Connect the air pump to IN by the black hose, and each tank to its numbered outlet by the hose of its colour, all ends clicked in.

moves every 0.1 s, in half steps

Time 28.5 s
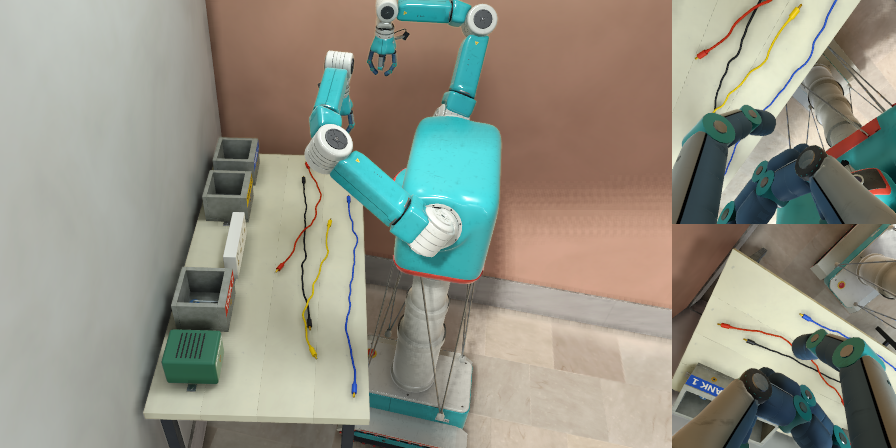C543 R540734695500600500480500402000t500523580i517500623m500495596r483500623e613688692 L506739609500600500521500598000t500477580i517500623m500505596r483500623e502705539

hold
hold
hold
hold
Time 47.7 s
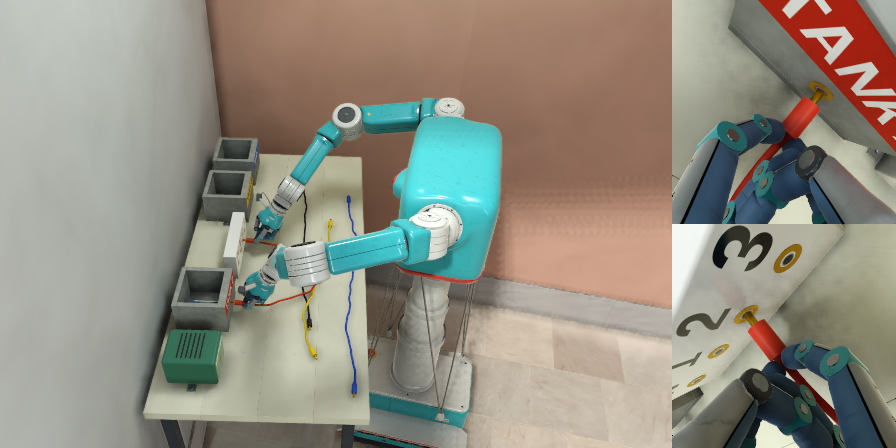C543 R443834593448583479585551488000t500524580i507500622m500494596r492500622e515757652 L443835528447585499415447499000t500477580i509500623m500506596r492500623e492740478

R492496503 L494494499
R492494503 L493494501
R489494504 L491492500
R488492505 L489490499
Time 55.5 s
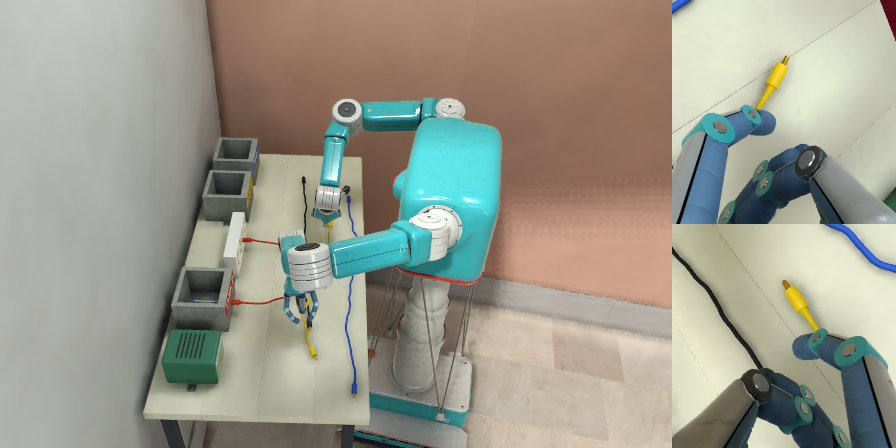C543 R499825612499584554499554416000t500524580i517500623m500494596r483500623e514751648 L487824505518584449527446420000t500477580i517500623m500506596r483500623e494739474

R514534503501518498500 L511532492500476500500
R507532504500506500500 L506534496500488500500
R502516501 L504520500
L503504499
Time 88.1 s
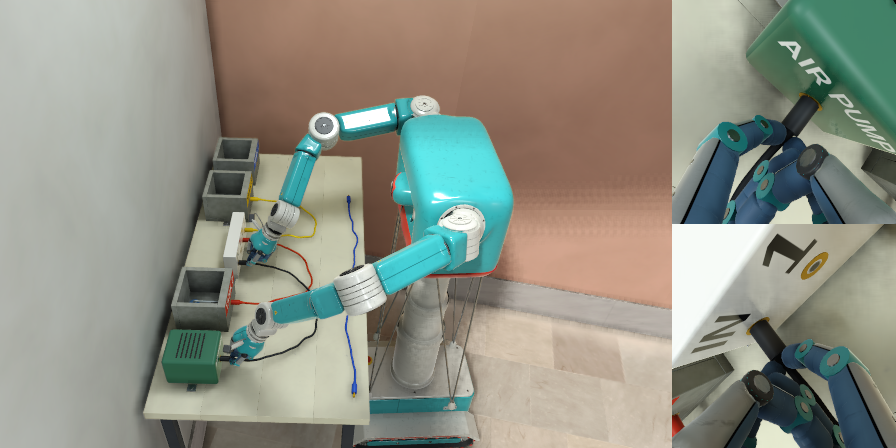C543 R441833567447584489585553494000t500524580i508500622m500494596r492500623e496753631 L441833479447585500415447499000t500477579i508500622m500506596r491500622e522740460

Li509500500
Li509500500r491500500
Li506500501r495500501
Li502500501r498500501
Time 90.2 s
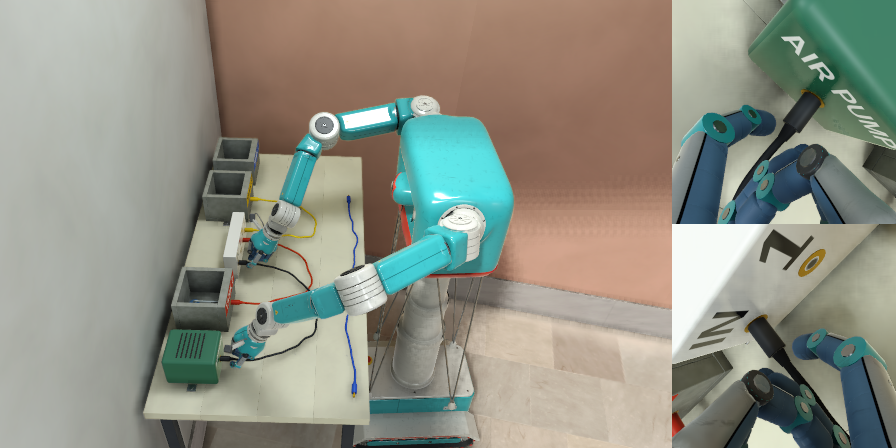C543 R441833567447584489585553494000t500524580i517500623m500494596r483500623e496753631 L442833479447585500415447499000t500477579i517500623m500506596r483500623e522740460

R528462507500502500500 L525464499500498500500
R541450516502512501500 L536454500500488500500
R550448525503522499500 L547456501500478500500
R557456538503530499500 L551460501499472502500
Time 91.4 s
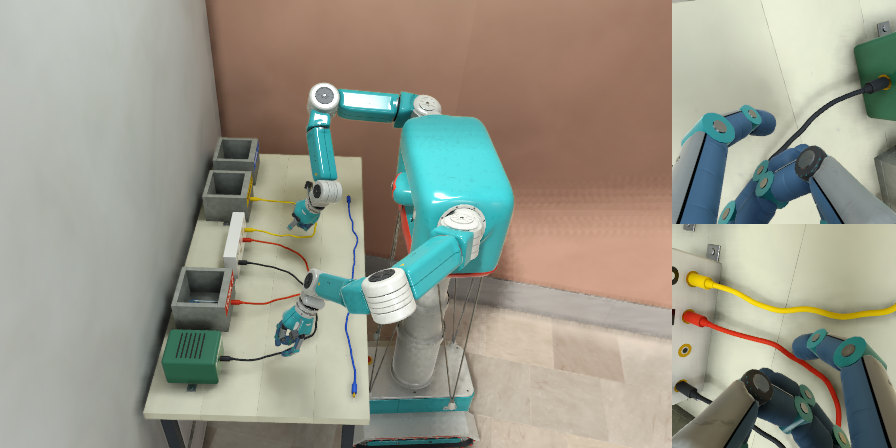C543 R475820598452584525567553448000t500524580i517500623m500494596r483500623e494736646 L476819478456585470430447453000t500477579i517500623m500506596r483500623e536730448

R559498566503534499500e500504531 L564496501498468499500
R559498566503534499500e501508530 L563496500498468499500
R559498566504536497500e502506528 L563498500500466500500
R557498565504536497500 L564498499500466500500
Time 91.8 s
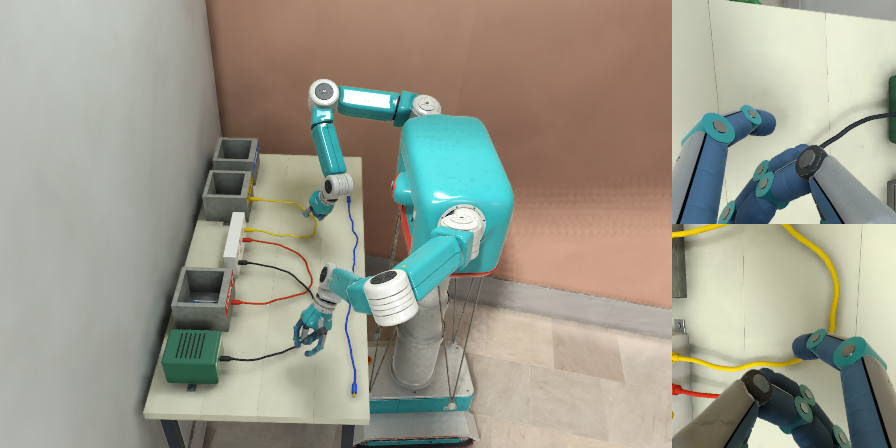C543 R488820613462584538552554434000t500523580i517500623m500494596r483500623e494737653 L490819478464584460444446437000t500477579i517500623m500506596r483500623e536731447

R559498566504534497500 L565498499500468500500
R559496566501534498500 L563496500499468502500
R559496566501536498500 L564498499498466499500
R559498566502536496500 L564498499498468499500
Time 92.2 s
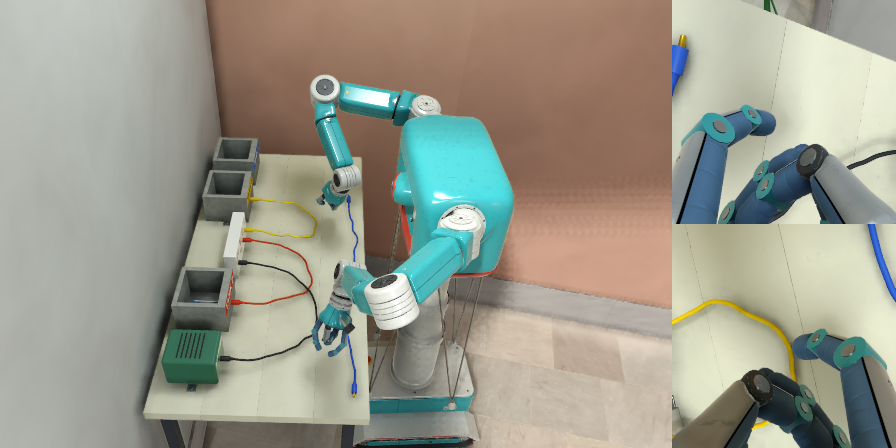C543 R501820628475584548533554423000t500524580i517500623m500494596r483500623e496738662 L505819477475584452462446425000t500477579i517500623m500506596r483500623e537733447

R557500565502534496500 L563500500500468500500
R557504565502534496500 L563506500500466500500
R554512561504534497500 L559514498500468500500
R544526549501530498500 L550528498500470500500
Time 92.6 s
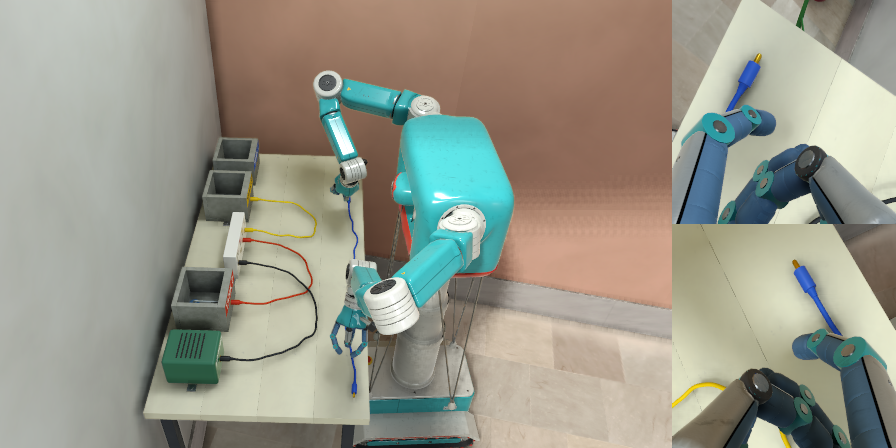C543 R514821643490584554514554417000t500524579i517500623m500494596r483500623e498741673 L518821477488584447481446418000t500477579i517500623m500506596r483500623e537736446

R529538535501524498500 L537538498500472500500
R517542520501516498500 L521538499498482499500
R507536508 L509534500500492500500e483520512
R504520502 L504518500e493510505
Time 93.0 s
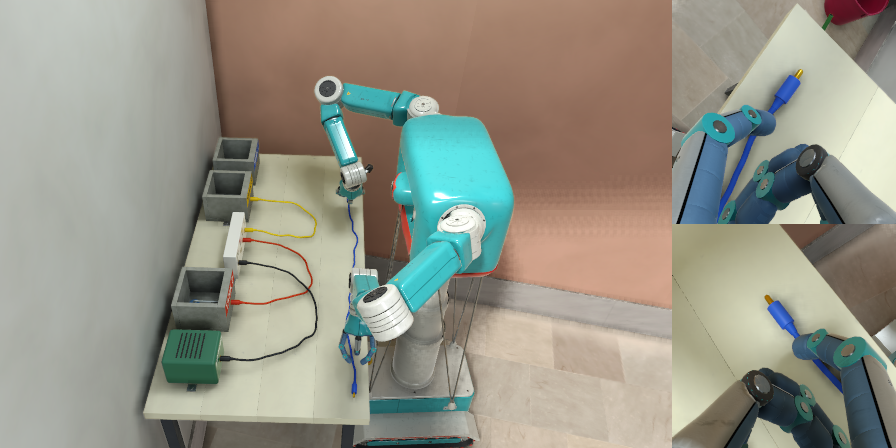C543 R518830648498584555504555416000t500524580i517500623m500494596r483500623e500747677 L524830477496584446493445416000t500477579i517500623m500506596r483500623e534742447

hold
hold
L500496500
hold
hold
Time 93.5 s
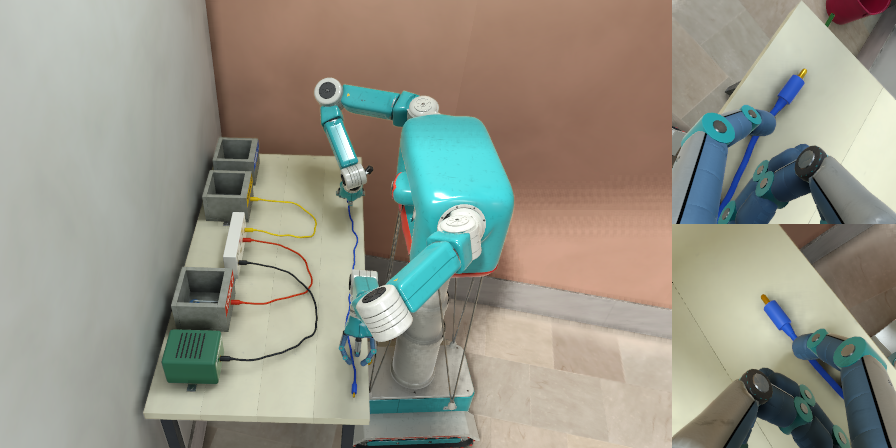C543 R518831648497584555504555416000t500524580i517500623m500494596r483500623e500748677 L524830477495584446493446416000t500477579i517500623m500506596r483500623e534743447

R500510504 L501510494
R501522512500502500500 L500524487500498500500
R501530516 L500534482
R502536519 L499538479500496500500
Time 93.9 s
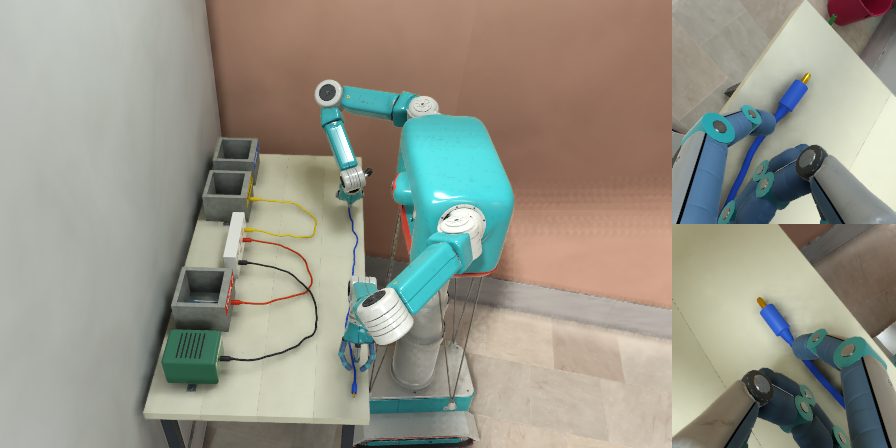C543 R518836650498584555503555416000t500523580i517500623m500494596r483500623e500751678 L524835474496584446494446416000t500477579i517500623m500506596r483500623e535746447

R502534519 L499534479
R501528516 L500528482
R501518512 L500520487
R502512510 L501514489
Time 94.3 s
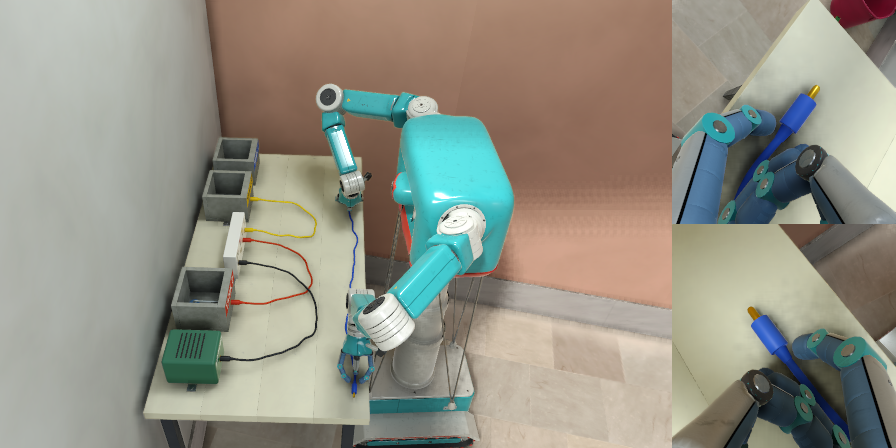C543 R518842653498584555503555416000t500524580i517500623m500494596r483500623e502755680 L523842470497584446495446416000t500477579i517500623m500506596r483500623e536749446

hold
R501500503
hold
hold
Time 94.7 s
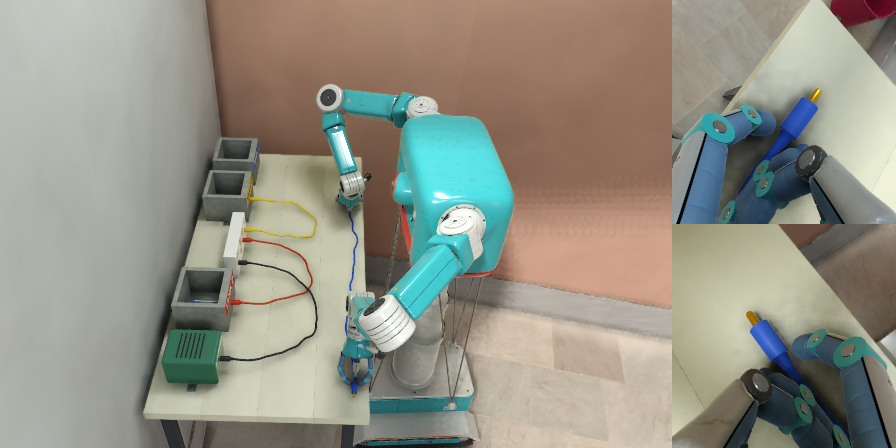C543 R518843654498584555503555416000t500524579i517500623m500494596r483500623e502755681 L523843470497584446495446416000t500477579i517500623m500506596r483500623e536750446

Li491500500r509500500
Li487500496r513500496
Li486500495r514500496
Li488500495r512500495
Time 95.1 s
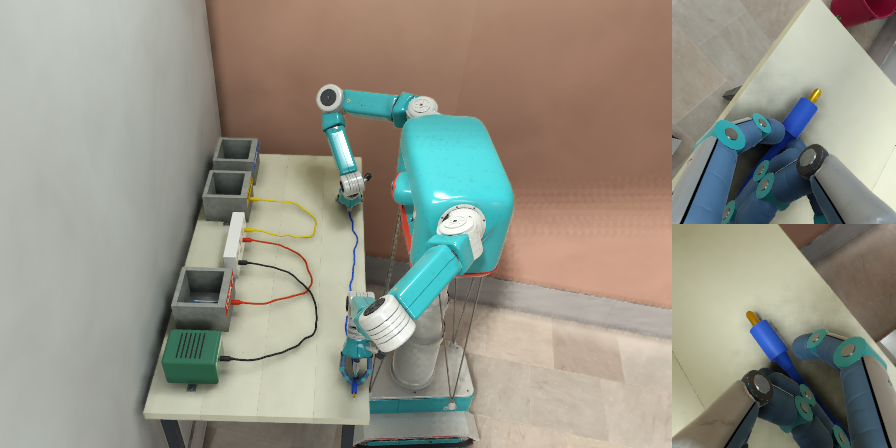C543 R518843654498584555503555416000t500524580i517500623m500494596r483500623e502755681 L523843470497584446495446416000t500477579i509500622m500506596r491500622e536750446

Li484500492r515500492
Li484500490r515500491
Lr516500491
hold
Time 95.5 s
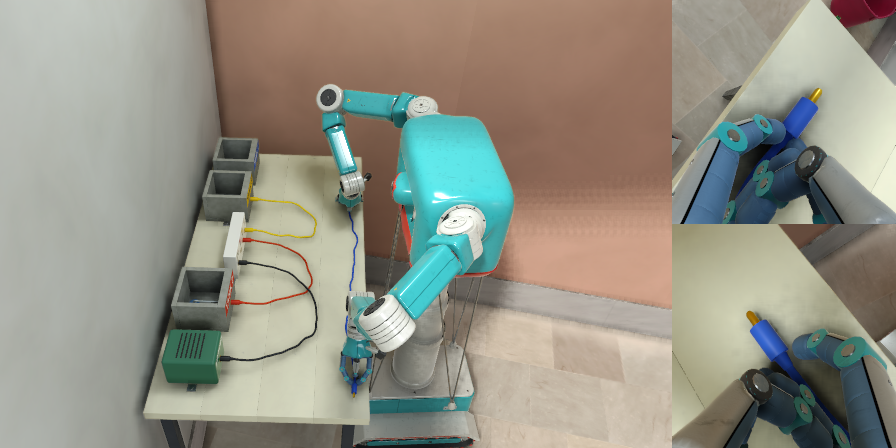C543 R518843654498584555503555416000t500524579i517500623m500494596r483500623e502755681 L523843470497584446495446416000t500477579i508500623m500506596r491500623e536750446

hold
Ri487500496r513500496
hold
Ri487500496r513500496
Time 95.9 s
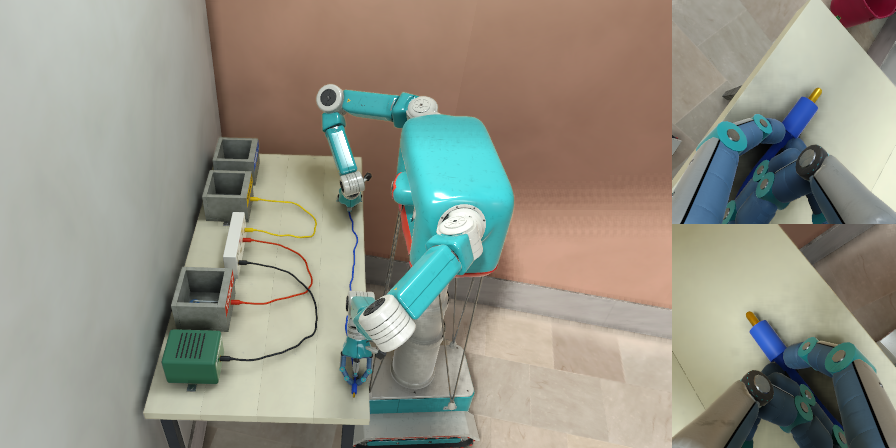C543 R518843654498584555503555416000t500523580i508500621m500494596r492500621e502755681 L523843470497584446495446416000t500477579i509500623m500506596r492500623e536750446

Ri489500496r511500496
Ri487500494r513500494
Ri486500493r514500493
hold
hold
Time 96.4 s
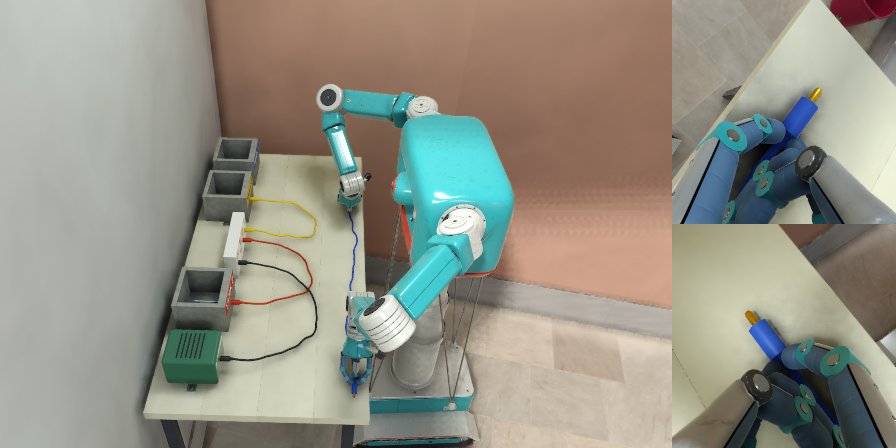C543 R518843654498584555503555416000t500524580i507500622m500494596r493500622e502755681 L523843470497584446495446416000t500477579i508500623m500506596r492500623e536749446

hold
R502480501 L500476500
R501460503 L498454504500502500500
R496448504500488500500e499454506 L495436515499512502500
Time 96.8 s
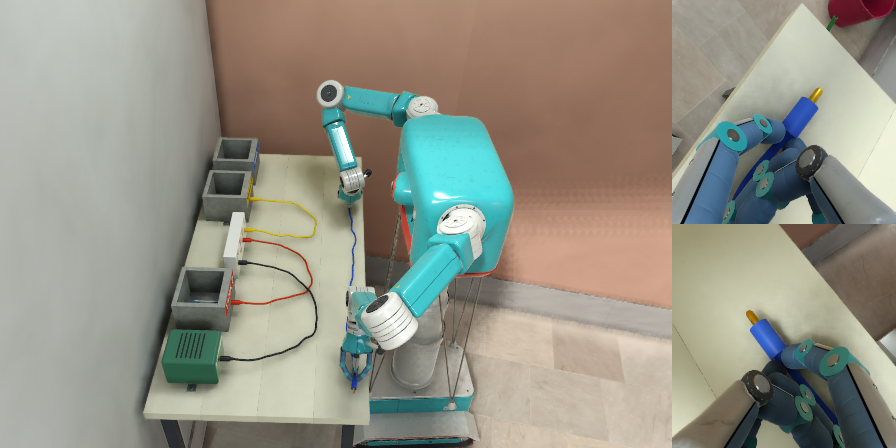C543 R518838654497584554504555416000t500523580i507500622m500494596r493500622e502752682 L523837471496584446494446416000t500477579i509500623m500506596r492500623e537746445

R491444509500476500500 L488430528500522504500
R480446517500470500500 L474440552502528505500
R469454525500470500500 L463458573502530505500e450484542
R461468532498468499500 L454478587501530503500
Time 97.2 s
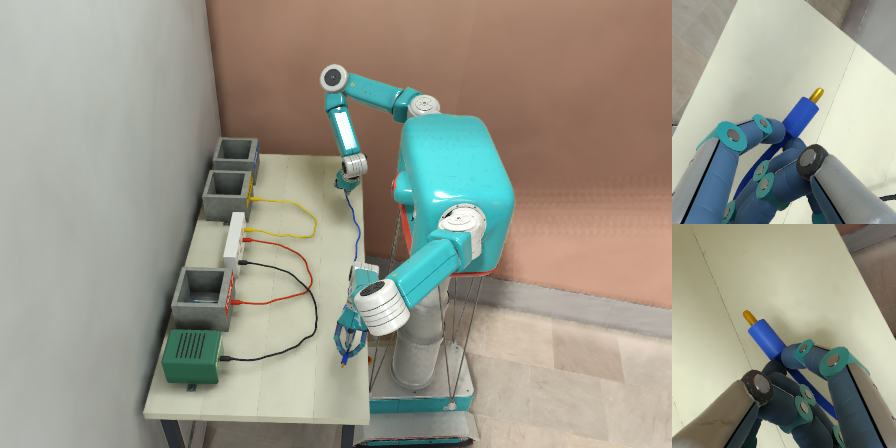C543 R512827658485584552523554419000t500524580i507500622m500494596r493500622e504740686 L516825483481584449478446419000t500477579i508500623m500506596r492500623e532740449

R455480536498468499500 L452492590503530504500
R454490537500470500500 L453498588502532505500
R452494536500470500500 L453496588502532505500
R452496536500468500500 L452496590504532504500
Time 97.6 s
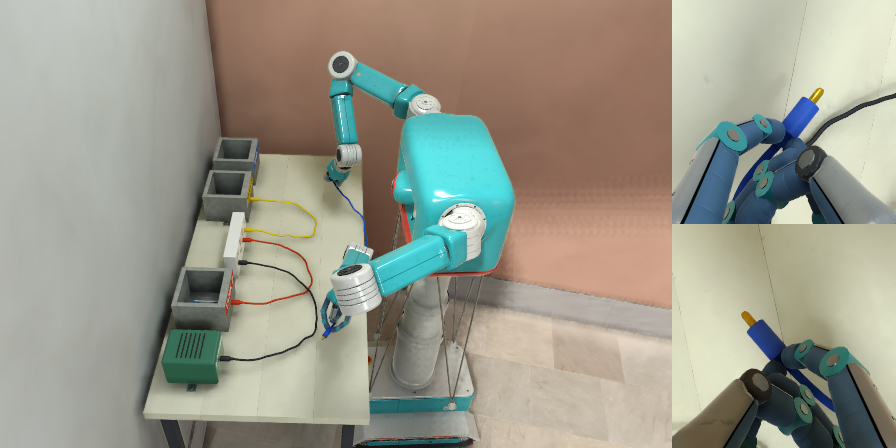C543 R501826666474584547542554427000t500524579i507500622m500494596r493500622e511733694 L505825503468584456461446425000t500477579i508500623m500506596r492500623e519743463

R452496538499468502500 L454496591504532504500
R452498536499468502500e545492545 L453496588504532504500
R452498536500468500500e548500547 L452498590504532504500e468500562
R453496539500468500500e547500540 L452498590504532504500
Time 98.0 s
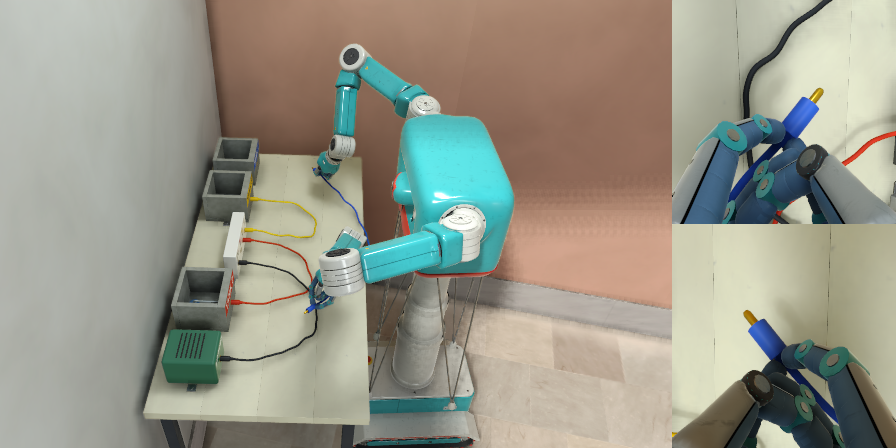C543 R490826675463584539558554439000t500524580i507500622m500494596r493500622e520731704 L493825523456584468446447435000t500477579i508500623m500506596r492500623e511744476

R452496538500468500500e547500540 L452496590504532504500
R452498536500468500500 L453496588505532503500
R452498536500470500500 L454496587505532503500
R452496538498470499500 L453496588505532503500
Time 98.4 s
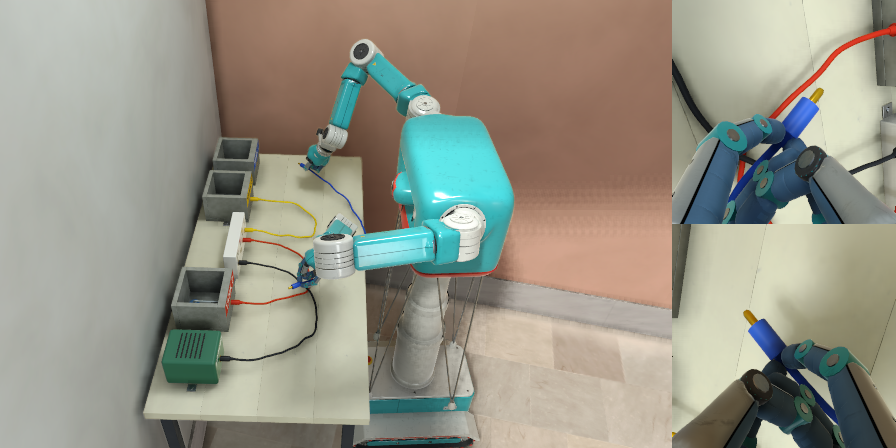C543 R479826683455584530571554454000t500524580i507500622m500494596r493500622e529730710 L483825543448584483432447448000t500477579i508500623m500506596r492500623e507744488

R452496538498468499500e534500522 L452498590505532503500
R452498536499468502500e529506519 L453496588505532503500
R452500536499468502500 L453496588505532503500
R448502532500468500500 L450498585505530503500
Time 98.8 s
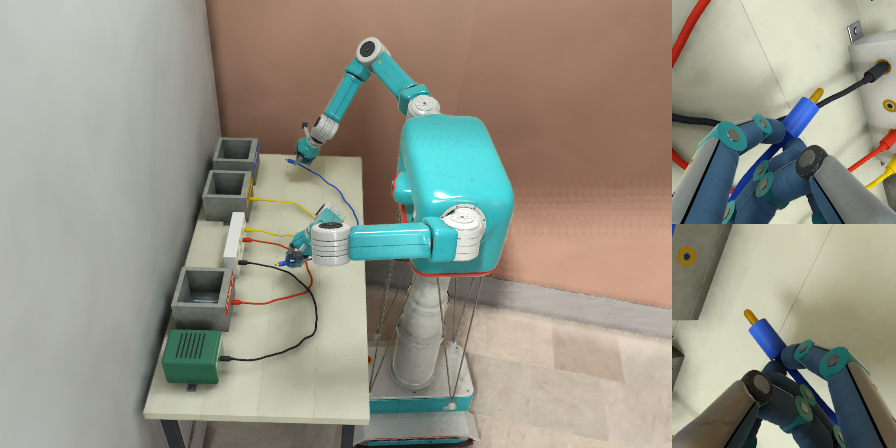C543 R467826691450585517580553472000t500523580i507500622m500494596r493500622e534730714 L472825564444583499423448464000t500477579i508500623m500506596r492500623e505745499

R445506528500468500500 L447500583506530501500
R445512524500468500500e485514495 L442508574506532501500
R448518519500470500500e478520491 L436518560506530501500
R451520513500472500500e468520484 L437524540504526500500
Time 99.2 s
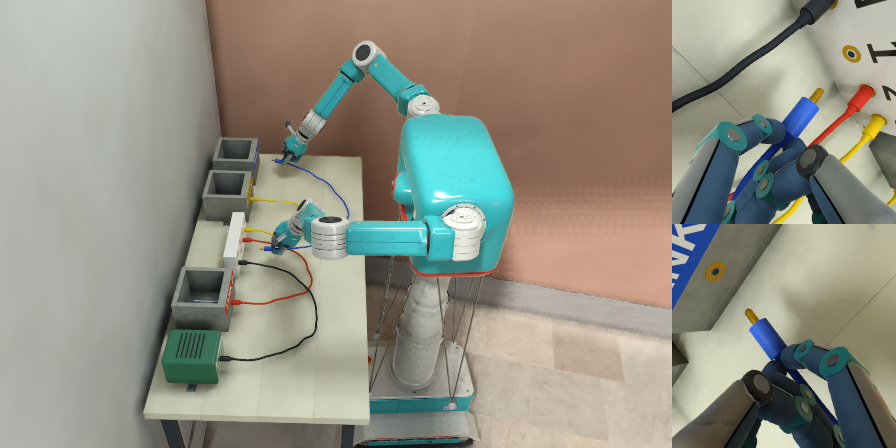C543 R455830695447585505584553492000t500524580i507500622m500494596r493500622e531732712 L458828579446583515416449480000t500477579i508500623m500506596r492500623e504749509

R451520509500474500500e465518480 L443526520504522502500
R460518504500482500500e468514479 L453524508502514501500
R472514502e471514481 L468520502
R485506499e482506486 L482508500
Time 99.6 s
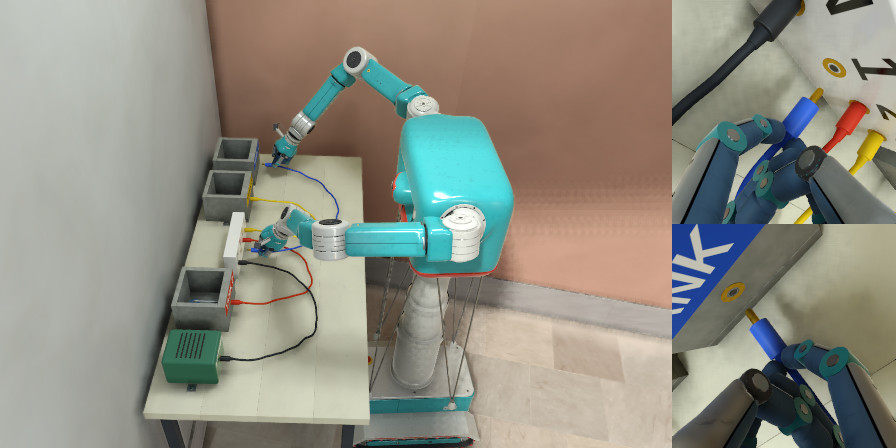C543 R447834696447585500585553501000t500524579i507500622m500494596r493500622e524735708 L448833581447583520415449487000t500477579i508500623m500506596r492500623e505754513

R497500501e492500494 L496500500
hold
hold
R495498497 L494498499
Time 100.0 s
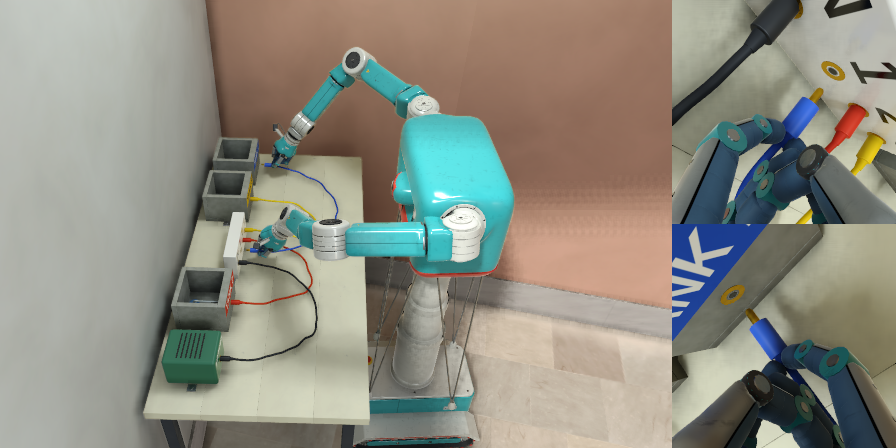C543 R447834696447585500585553501000t500524580i507500622m500494596r493500622e523735707 L448833581447583520415449487000t500477579i508500623m500506596r492500623e505755513

R487496495 L487498498
R484496496e495510497 L485498499
R487496500 L487498500
R491496504 L490498502
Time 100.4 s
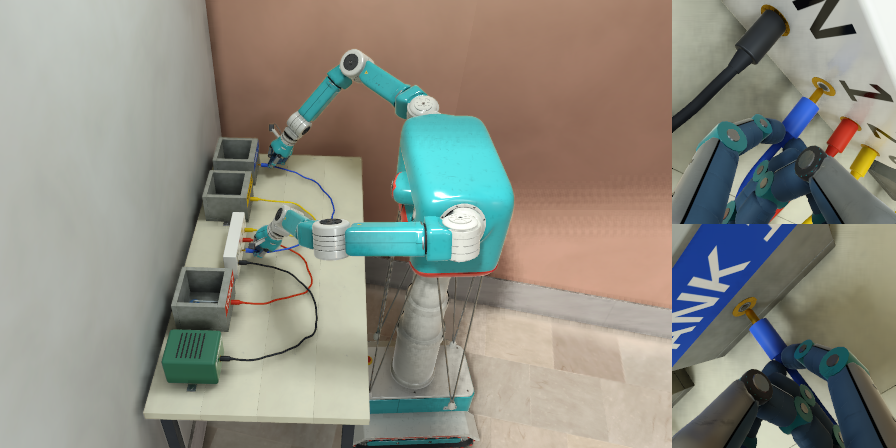C543 R443834696447585500585553500000t500524580i507500622m500494596r493500622e521736706 L444834581447582520415449487000t500477579i508500623m500506596r492500623e505755515

R491496500e498508499 L493498501
R492496498 L494498499
R493496501 L494496499
L494494499
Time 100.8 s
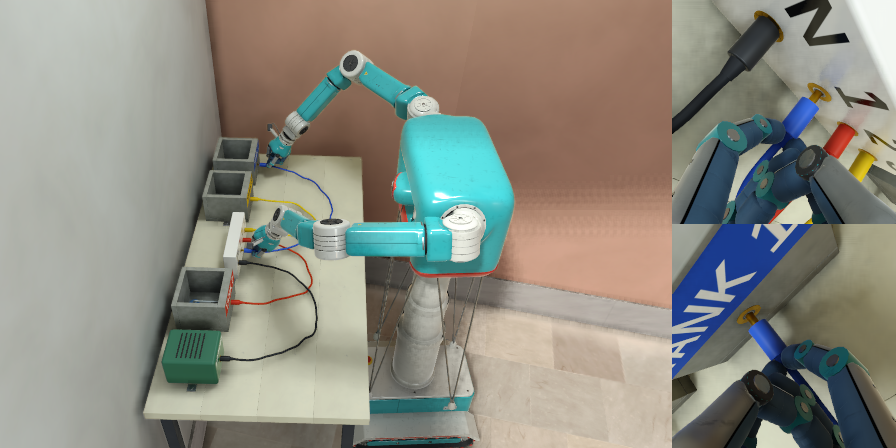C543 R442834696448585500585552500000t500523580i507500622m500494596r493500622e521737706 L443834581447583520415449487000t500477579i508500623m500506596r492500623e505756515

R492494498 L493494496
R489494499499500502500 L491494495
R489494499 L488494496
R489494499 L490494497
